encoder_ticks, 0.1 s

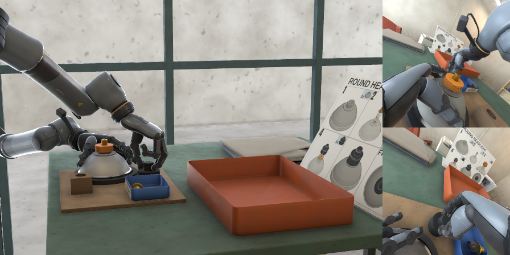R joints 98 60 -113 106 55 -53 100, 652 -163 54, 0 1 -100, 97 -25 0, 22, tips 17 24 124, 25 63 126, 6 62 126, -13 40 67. L joints 12 19 -44 110 8 -31 86, 537 -104 51, 10 -91 -40, -99 -7 -9, 96, tips 21 16 121, 31 -120 117, 6 -109 124, -22 -144 97. Torso joints 558. Base. Camera 590 -1480 388, 13 98 -18, 99 -13 -1
3160,2734,762,3258,2669,1442,3183,22,17,24,124,25,63,126,6,62,126,-13,40,67,2188,2262,1544,3303,2138,1696,3023,96,21,16,121,31,-120,117,6,-109,124,-22,-144,97,558,0,0,2048

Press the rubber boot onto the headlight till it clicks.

3159,2732,762,3255,2671,1443,3181,5,18,33,122,24,57,123,6,57,124,-13,40,66,2188,2262,1544,3297,2142,1693,3024,96,17,6,124,31,-120,117,6,-95,126,-22,-144,97,557,0,0,2048
